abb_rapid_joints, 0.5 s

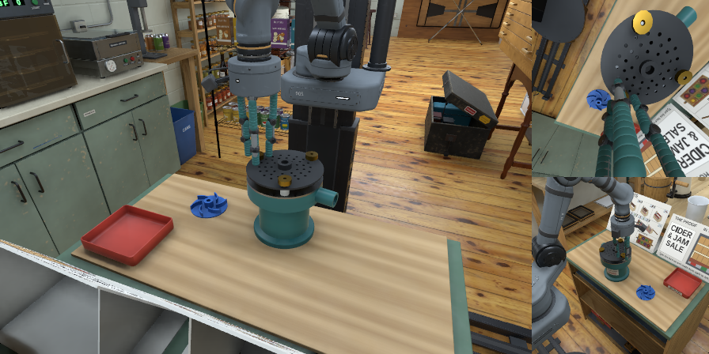R joints -27 41 19 115 -14 53 166, 510 -9 1011, 0 0 -100, 25 97 0, 38. Torso joints 807. Base. Camera 1078 255 1334, -78 -34 -52, -38 92 -2
MoveAbsJ [-27.0,41.5,19.2,115.0,-14.0,53.2,165.8], vmax, fine, tool0;
g_MoveTo 38.0;
Set_torso [806.9];
Set_base [0.0,0.0,0.0];

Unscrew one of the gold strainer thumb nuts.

MoveAbsJ [-23.3,36.6,18.2,116.3,-13.7,53.2,141.0], vmax, fine, tool0;
g_MoveTo 18.0;
Set_base [0.1,0.0,0.0];
